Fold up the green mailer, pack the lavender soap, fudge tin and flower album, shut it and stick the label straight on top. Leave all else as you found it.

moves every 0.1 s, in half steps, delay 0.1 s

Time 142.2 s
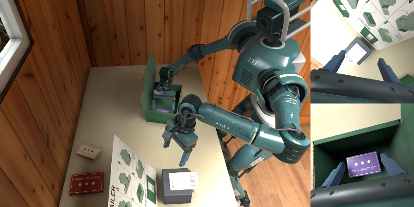C543 R506745498489582444402500519091e557709588 L512691391480597487445500584084e592648369

R504404497
R513404493
R539428477e484486492
R558460465e493502487
R555482467e497508487
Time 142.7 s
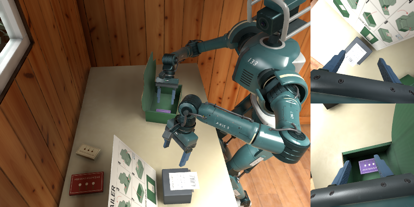C543 R511725495489582444402500519060e553704588 L512691391480597487445500584084e592648369

R536490478
R519498489
hold
R500500500
hold
hold
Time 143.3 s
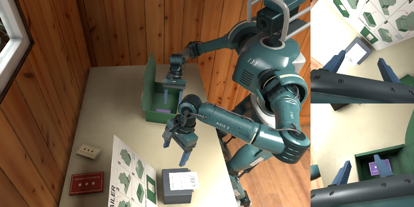C543 R518724491489582443402500519060e552705586 L512691391480597487445500584084e592648369

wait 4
B500500496
B501500486
B502500471
B504500456
B505500443
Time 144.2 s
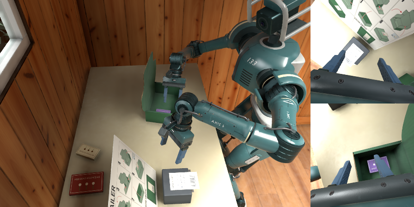C543 R517724497486582444403500524060e558705591 L506691397479597488450500587084e582649372

B506500434
B506500428
R500498500 B506499426
B506499428
B506499433
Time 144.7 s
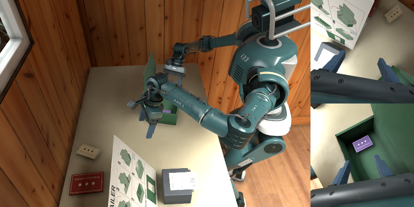C543 R517723524473582449412500548060e581705606 L482691431477597493473500596084e548648388

B505500441
B504500453
B502500467
B501500483
hold
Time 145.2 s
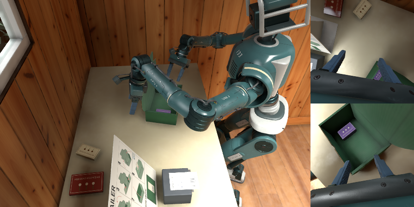C543 R521723544464582455422500562060e596705612 L470691458476597497491500600084e530648402

B500500499
B500500498
B501500495
B501500493
B501500492
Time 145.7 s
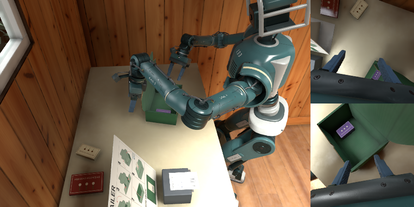C543 R522723545464582455422500563060e597705612 L470691459476597498492500600084e529648403

B501500491
B501500489
B501500488
B501500487
B501500486
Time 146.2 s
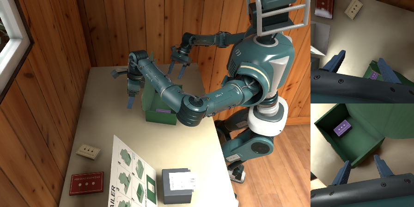C543 R523723549462582457425500566060e602705613 L468691465476597499496500600084e525648407

B501500485
B501500484
B501500483
B502500483
B502500483
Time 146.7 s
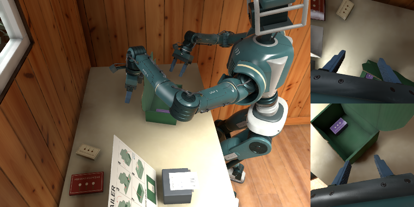C543 R525723555459582459429500570060e608705615 L465691474476597500501500600084e519648413

B502500482
B501500481
B501500482
B501500482
B502500482
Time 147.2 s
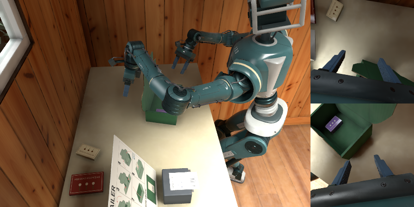C543 R528723561457582461433500574060e613705616 L464691484476597502507500600084e514648419

B502500482
B502500483
B501500484
B501500485
B501500485
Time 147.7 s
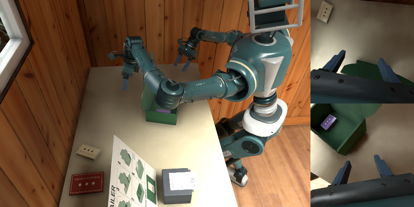C543 R532723567455582465438500579060e621705616 L462691496476597503514500599084e507648428

B501500486
B501500487
B501500489
B501500490
B501500491
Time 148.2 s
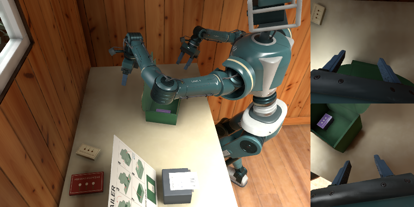C543 R535723571453582467442500581060e625705616 L462691503476597504519500598084e504648432

B501500492
B501500494
B500500496
hold
hold
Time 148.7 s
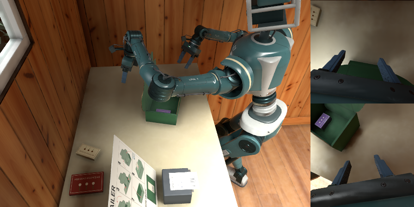C543 R536723574452582468444500583060e628705617 L461691507476597505521500598084e502648436

hold
hold
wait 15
L492504489
L482512473501502503500
L466522449502504505500
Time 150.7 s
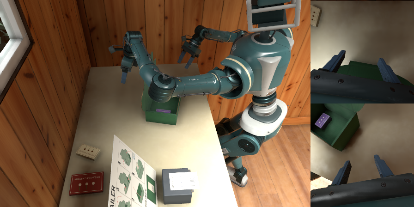C543 R536723574452582468444500583060e628705616 L460692505476597505522500598084e503650434

L453532429502504505500
L442540412502504505500
L438548406501506507500
L436552402503506508500
L436556405503506508500
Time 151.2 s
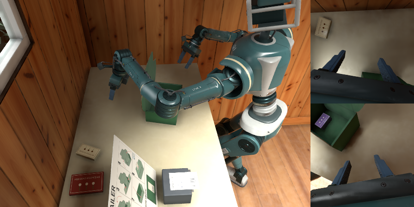C543 R536723574452582468444500583060e628705616 L447701485471595508526500597084e508657423

L437560407503504508500
L439566408501504507500
L440570411501504507500
L443572414501506507500
L444576415503506508500
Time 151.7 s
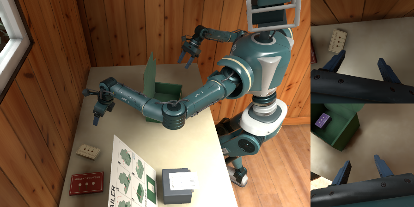C543 R536723574452582468444500583060e628705616 L429720459466593512531500595084e513665416

L445578418503504508500
L449574424501504507500e483502520
L452568435502504505500e474500529
L465548455502502505500e477504527
L479530471e486508520
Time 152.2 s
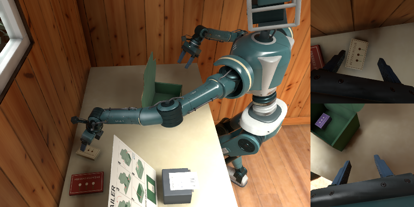C543 R536723574452582468444500583060e628704616 L416738440461591515535500594084e509666421

L490512488e493504510
L496504498e495500504
Le499498502
hold
L499502502
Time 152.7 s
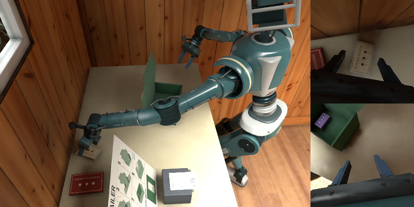C543 R536723574452582468444500583060e628704616 L415740439460591515535500594084e508666422

L501512503500502500500
L502524505
L503538508
L503546508
L503542504
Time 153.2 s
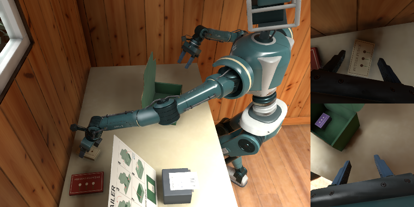C543 R536723574452582468444500583060e628704616 L416746440461591515535500594084e507667424

L502532501500500500460
L500516500500500500460
L500504500500500500460
hold
L500500500
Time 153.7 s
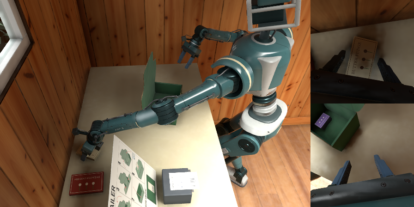C543 R536723574452582468444500583060e628705616 L416751440461591515535500594082e505670426

L500500500500500500460
L500500500500500500460
L500500500500500500460
L500498500500500500490
L500490500500502500490
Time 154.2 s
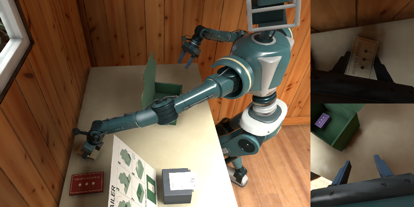C543 R536723574452582468444500583060e628705616 L416751440461591515535500594059e505670426

L500478500500500500490
L500460500
L500448500500500500500
L500454500
L500470500
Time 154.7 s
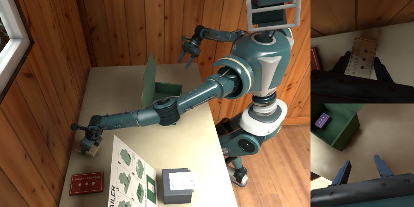C543 R536723574452582468444500583060e628704616 L416742440461591515536500593059e508667422

L500486500
hold
hold
hold
L512502508499506502500
L528508519499516502500
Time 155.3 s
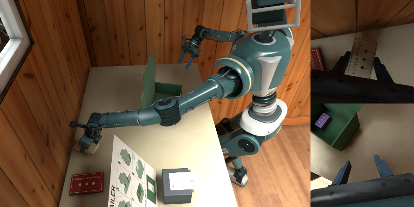C543 R536723574452582468444500583060e628705616 L416740440461591515536500593059e508667422

L555514537497528501500
L580518550497540501500
L601512556497550501500
L617504553498556499500
L625488541500556500500e573514441
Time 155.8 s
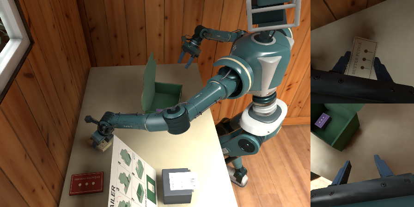C543 R536723574452582468444500583060e628705616 L435743451466591525564503577059e520668408

L629474528501556498500e578518443
L627458515504552497500
L623448505505550496500
L621444497505548496500
L619442500505546496500
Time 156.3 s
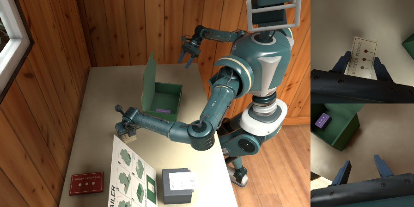C543 R536723574452582468444500583060e628705616 L468734456482590539592501539059e542671395

L618444515505546496500e570512477
L613448538505544496500e547508488
L597460570502538496500e510504498
L579474596502532496500e470496510
L554490618501524498500e434490520
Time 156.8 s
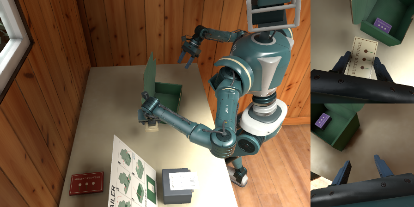C543 R536723574452582468444500583060e628705616 L495721466500590545600498503059e550673392

L536500626500516500500e407482533
L529506632497512501500e388480548
L527506633499512502500
L524504633499512502500
L525508632500510500500
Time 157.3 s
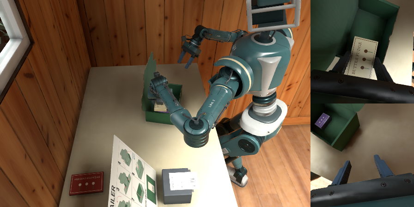C543 R536723574452582468444500583060e628705616 L504721496505590543599499490059e528669402

L522516628500510500500
L521530616499510502500
L513562576e440500586
L506594537e468512553
L500604509e485520530
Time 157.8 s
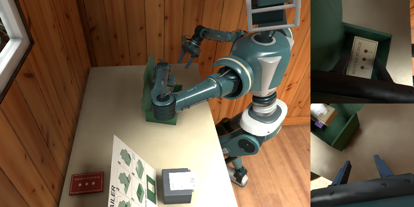C543 R536723574452582468444500583060e628705616 L510732526508591541598500481059e503666431

L497594501
L498568499500500500500
L500544500500500500512
L498520499
L498506499
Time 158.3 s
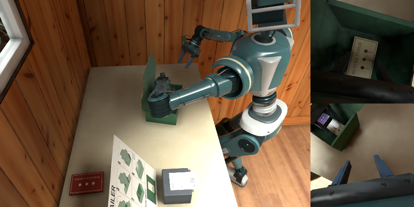C543 R536723574452582468444500583060e628705616 L510750526508591542598500481059e501671435

hold
hold
hold
hold
hold
L500486500
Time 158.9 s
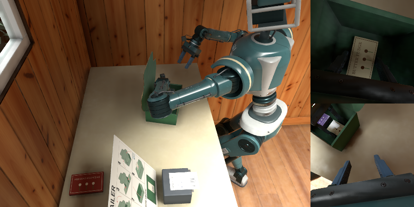C543 R536723574452582468444500583060e628705616 L510750526508591542598500481071e501671435

L500468500
L500438500
L500414496498500499460
L499402488496500500460
L498406472493500501460
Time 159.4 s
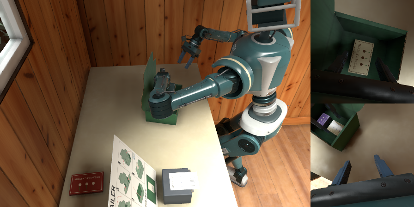C543 R536723574452582468444500583060e628705616 L510739526508591541598500481071e502668431

L494434432482498500460
L489466393472498502460
L488486375466498501460
L487490372464498500465
L487490372463496501500
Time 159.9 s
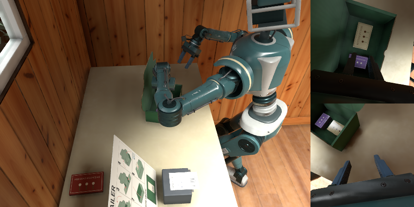C543 R536723574452582468444500583060e628705616 L508723503506597522599497483021e513665415

L486492369465496502500
L482494369465496502500
L476496371463496501500e552516459
L470500374464496504500e546518467
L462504377466496505500e545516469
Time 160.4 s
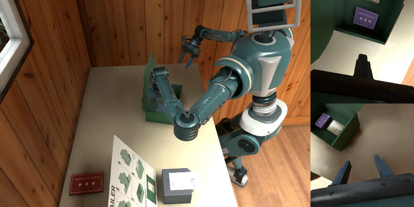C543 R536723574452582468444500583060e628705616 L503721470504600492599495488000e527669403

L452508379468496506500
L442514385467498508500
L427520393465498507500
L412522403465496507500
L401526418463496506500
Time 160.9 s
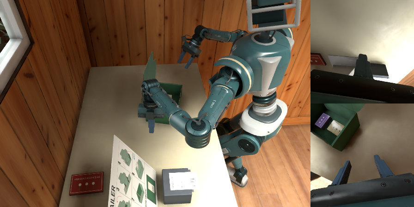C543 R536723574452582468444500583060e628705616 L487724441499593464600498491000e531668400

L393530432461498507500
L384532445459498506500
L380532454458496503500
L378532462458496503500
L380532463458496503500e414510607
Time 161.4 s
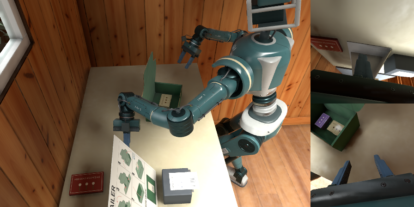C543 R536723574452582468444500583060e628705616 L462731426498578438600499495000e516667412

L393532454462498503500
L410526443470498502500
L445526432481500502500
L474522424490502502500
L491518417
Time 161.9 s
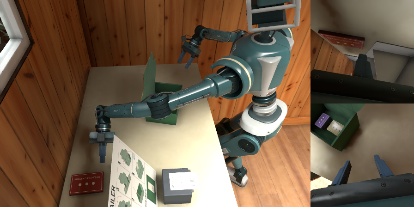C543 R536723574452582468444500583060e628705616 L438738414500558418600499500000e501673436

L498516416
L501514420499502502500
L503514423
L502512438
L502508456
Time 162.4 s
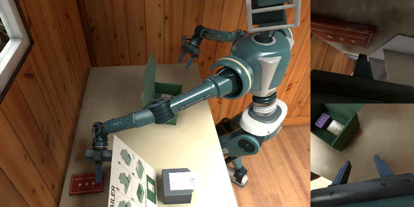C543 R536723574452582468444500583060e628705616 L437742391499556417600500499000e503676431

L499504479
L499500493
hold
L500500500
hold
L502504492
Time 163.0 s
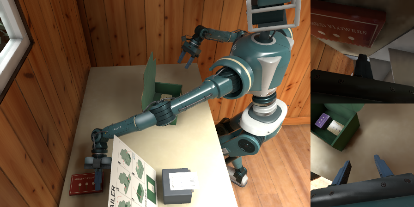C543 R536723574452582468444500583060e628705616 L437743387499556417600500498000e504676430

L502510483
L503518477
L502526479
L503530486
L501530498
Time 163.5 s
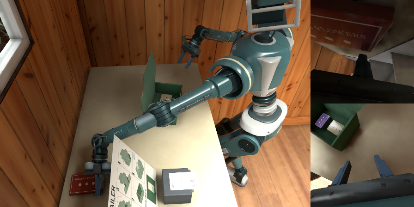C543 R536723574452582468444500583060e628705616 L438747382499556417600500498000e503679431

L502518519
L502506539
L503502555
L503502560e494484508
L505502561
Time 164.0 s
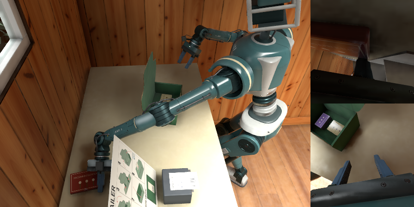C543 R536723574452582468444500583060e628705616 L438750390499556417600500498000e503680433

L506502564
L507502562
L505502561
L504500563
L504498558
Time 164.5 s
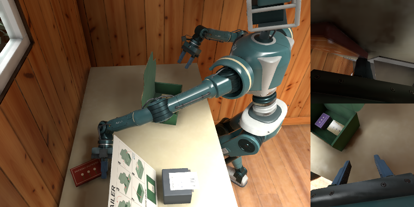C543 R536723574452582468444500583060e628705616 L440750407498556417600500498000e501678437

L504482545
L506466528
L506458510
L504464500
L502478496
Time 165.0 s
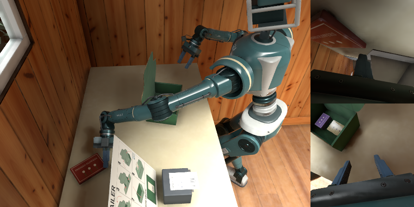C543 R536723574452582468444500583060e628705616 L441744414498556417600500498000e501675435

hold
hold
hold
hold
L497500501504492506540
L493500501508482515540
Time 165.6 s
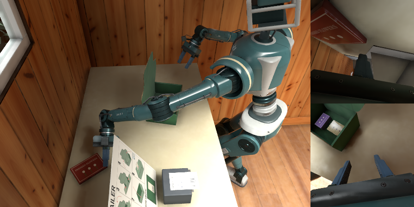C543 R536723574452582468444500583060e628705616 L441742414499556417600500499000e502674434

L486498502514464530540
L480498503519450541540
L475498505524440550540
L471498503527434557540
L471498503529432558540
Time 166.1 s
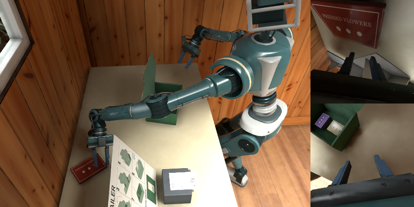C543 R536723574452582468444500583060e628705616 L436742415509570430587530540044e500675438

L471496503529432558540
L471496503526432558540e504486488
L471496503526434558540
L471496503529432558534
L471498503529432558500
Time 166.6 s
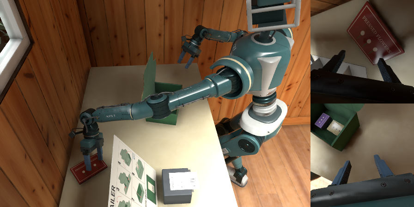C543 R536723574452582468444500583060e628705616 L429741416502589455524543587089e500673437

L471498503527432557500
L471496503527434557500
L474496502526436554500
L477498502525444549500
L483498503518458536500
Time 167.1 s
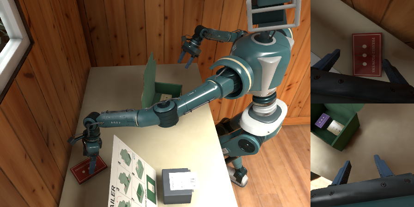C543 R536723574452582468444500583060e628705616 L421740417473593473449510585110e508671422

L488498501511474523500
L495500502505486512500
hold
L500500500
hold
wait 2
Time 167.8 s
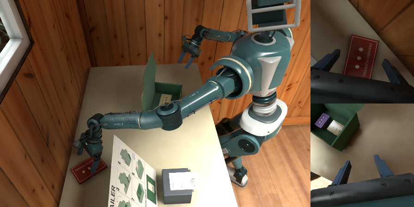C543 R536723574452582468444500583060e628705616 L420740417467591474438500578110e509670420

L500512500
L501524503500502500500
L501540503
L501546503
L501542503
L500530500500500500460
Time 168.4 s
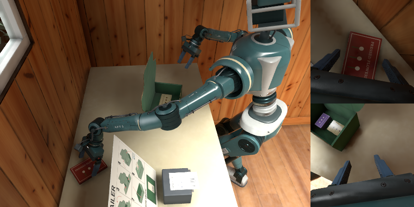C543 R536723574452582468444500583060e628705616 L420747417467591474439500579110e508672422

L500516500500500500460
L500504500500500500460
L500500500500500500460
L501500498500500500490
L500500500500500500490
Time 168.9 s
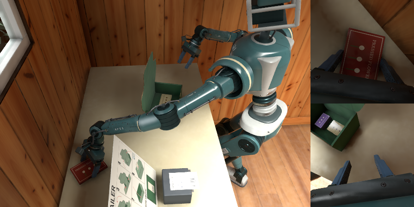C543 R536723574452582468444500583060e628705616 L420751417467591474439500579094e507674423

L500498500500500500490
L500490500
L500478500
L500460500
L500448500
L500454500
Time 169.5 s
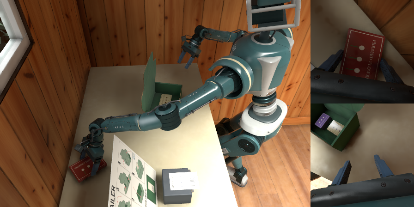C543 R536723574452582468444500583060e628705616 L420746417467591474439500579094e508672422

L500468500
L500486500
hold
hold
hold
L510498512500508500500
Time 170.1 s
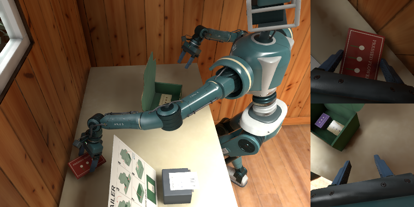C543 R536723574452582468444500583060e628705616 L420740417467591474439500579094e510670420

L524494523500516500500
L545488543500530500500
L563484561500544500500
L574482574500554500500
Re498500499 L581482579500558500500e557486450
